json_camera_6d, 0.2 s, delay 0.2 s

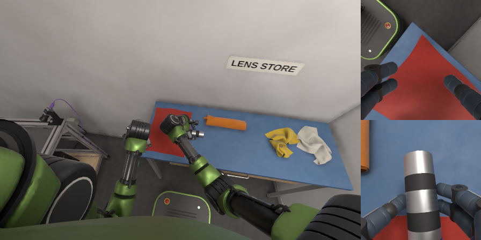R 76 75 880, 49 51 70, -17 85 -50, 32, tips 0 -24 145, 12 26 146, -12 24 146. L -188 102 812, 0 52 85, -43 -77 47, 58, tips 0 38 145, 12 -37 146, -12 -37 146. Base. Camera 1710, 0 -51 -86
{"right": {"position": [0.076, 0.075, 0.880], "rotation": [0.854, -0.123, -0.505, -0.173, 0.849, -0.499], "gripper": 0.032, "thumb": [0.000, -0.024, 0.145], "index": [0.012, 0.026, 0.146], "middle": [-0.012, 0.024, 0.146]}, "left": {"position": [-0.188, 0.102, 0.812], "rotation": [-0.901, 0.371, -0.226, -0.434, -0.770, 0.468], "gripper": 0.058, "thumb": [0.000, 0.038, 0.145], "index": [0.012, -0.037, 0.146], "middle": [-0.012, -0.037, 0.146]}, "base": [0.000, 0.000, 0.000]}

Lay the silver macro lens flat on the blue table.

{"right": {"position": [0.074, 0.075, 0.879], "rotation": [0.853, -0.124, -0.507, -0.173, 0.849, -0.499], "gripper": 0.017, "thumb": [0.000, -0.009, 0.139], "index": [0.012, 0.013, 0.143], "middle": [-0.012, 0.010, 0.142]}, "left": {"position": [-0.189, 0.102, 0.812], "rotation": [-0.901, 0.372, -0.225, -0.435, -0.770, 0.467], "gripper": 0.058, "thumb": [0.000, 0.038, 0.145], "index": [0.012, -0.037, 0.147], "middle": [-0.012, -0.036, 0.147]}, "base": [0.002, 0.100, 0.003]}
